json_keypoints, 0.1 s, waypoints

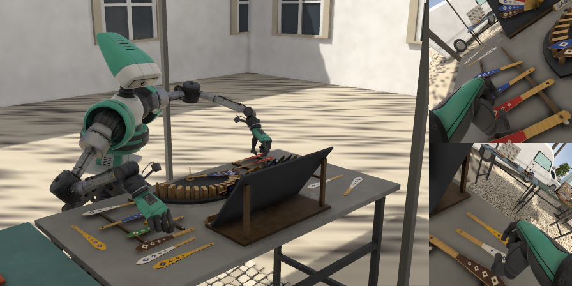R 377 -610 65, 9 11 -99, 83 -55 2, 18, tips 17 24 107, 17 70 108, 6 43 74, -10 40 66, -21 39 59. L 606 274 37, -8 -11 -99, -76 65 -1, 17, tips 17 -25 106, 17 -70 107, 6 -43 74, -10 -40 66, -22 -39 59. Base. Camera 778 -1952 757, -16 95 -28, 99 17 -1
{"right": {"points": [365.3, -623.4, 183.4, 361.0, -599.8, 64.3, 392.3, -620.7, 65.0], "thumb": [17.1, 23.9, 106.6], "index": [17.2, 69.8, 108.3], "middle": [6.1, 43.3, 73.9], "ring": [-9.9, 40.4, 66.2], "little": [-21.1, 39.1, 59.3]}, "left": {"points": [615.1, 287.2, 155.9, 591.8, 285.9, 36.7, 619.8, 262.2, 37.2], "thumb": [16.9, -24.7, 106.2], "index": [17.3, -69.6, 107.5], "middle": [6.1, -43.2, 74.1], "ring": [-10.1, -39.9, 65.8], "little": [-21.6, -39.2, 59.1]}, "base": [0.0, 0.0, 0.000]}

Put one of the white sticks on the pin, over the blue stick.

{"right": {"points": [362.8, -631.7, 144.2, 359.4, -607.9, 25.1, 389.9, -630.2, 25.8], "middle": [6.1, 43.4, 72.8], "ring": [-9.9, 40.4, 66.3], "little": [-21.5, 38.9, 58.8]}, "left": {"points": [614.7, 287.1, 155.9, 591.7, 286.2, 36.7, 620.0, 262.3, 37.2], "thumb": [16.9, -23.7, 106.3], "index": [17.3, -69.6, 107.4], "middle": [6.1, -43.3, 73.6], "ring": [-9.7, -39.9, 65.5], "little": [-21.2, -39.0, 58.4]}}
